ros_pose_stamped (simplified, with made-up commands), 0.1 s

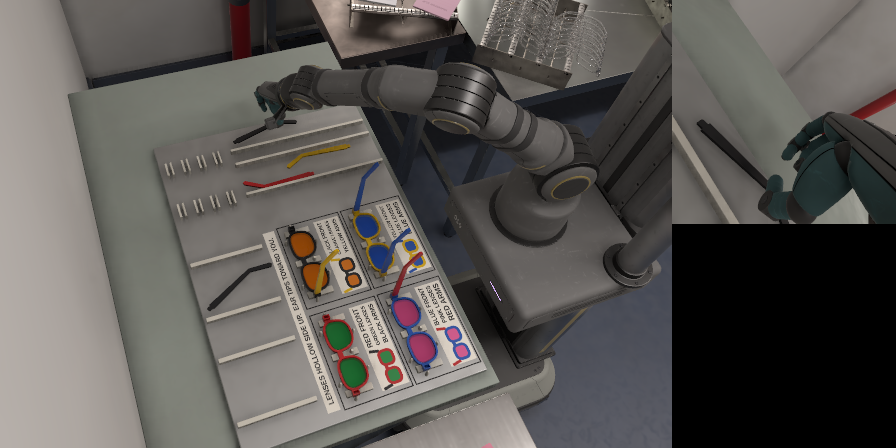R 445 -393 46, 2 -4 -100, 26 -96 5, 11, tips 15 22 90, 15 56 92, 5 37 62. Base. Camera 715 460 1088, -25 -46 -85, -93 35 9
pose: {position: {x: 0.4447, y: -0.3934, z: 0.0463}, orientation: {x: 0.991, y: 0.131, z: 0.005, w: 0.023}}
gripper: {position: 0.0114}
thumb: {thumb_x: 0.0146, thumb_y: 0.0224, thumb_z: 0.0905}
index: {index_x: 0.0146, index_y: 0.0559, index_z: 0.0921}
middle: {middle_x: 0.0055, middle_y: 0.0369, middle_z: 0.0618}
base: {forward: 0.0000, left: 0.0000, turn_left: 0.000}

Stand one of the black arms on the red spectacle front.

pose: {position: {x: 0.4448, y: -0.3937, z: 0.0442}, orientation: {x: 0.991, y: 0.132, z: 0.005, w: 0.023}}
gripper: {position: 0.0115}
thumb: {thumb_x: 0.0147, thumb_y: 0.0217, thumb_z: 0.0905}
index: {index_x: 0.0146, index_y: 0.0559, index_z: 0.0920}
middle: {middle_x: 0.0055, middle_y: 0.0369, middle_z: 0.0619}
base: {forward: -0.0001, left: 0.0000, turn_left: 0.000}
